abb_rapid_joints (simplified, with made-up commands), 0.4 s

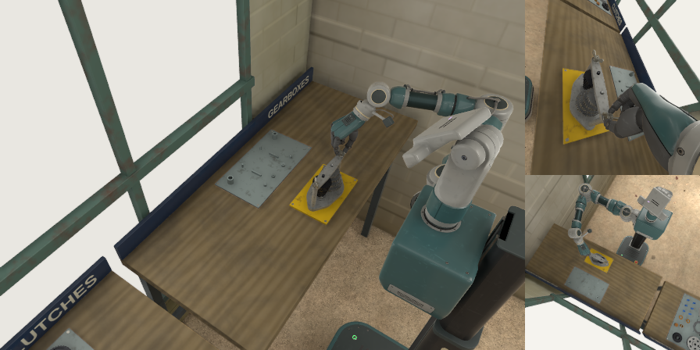R joints 71 95 -71 114 115 -60 -42, 410 -333 139, 0 0 -100, 59 81 0, 3, tips 15 34 124, 15 60 126, 7 44 67, -10 42 59, -22 40 54. Torso joints 648. Base. Camera 64 644 1091, 39 -56 -73, -82 -57 0
MoveAbsJ [70.9,95.4,-71.1,113.6,115.3,-59.7,-41.8], v10, fine, tool0;
g_MoveTo 3.1;
Set_thumb [15.1,33.8,124.2];
Set_index [15.5,60.3,125.8];
Set_middle [6.9,43.7,66.7];
Set_ring [-9.9,41.9,59.0];
Set_little [-21.8,40.4,53.5];
Set_torso [648.0];
Set_base [0.0,0.0,0.0];

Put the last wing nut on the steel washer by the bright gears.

MoveAbsJ [70.5,96.2,-70.9,115.3,112.6,-57.7,-37.0], v20, fine, tool0;
g_MoveTo 5.0;
Set_thumb [14.8,31.8,124.4];
Set_index [15.2,61.3,125.5];
Set_middle [6.8,43.7,66.0];
Set_ring [-10.0,42.2,58.5];
Set_little [-21.6,40.4,53.2];
Set_base [0.1,0.2,0.0];
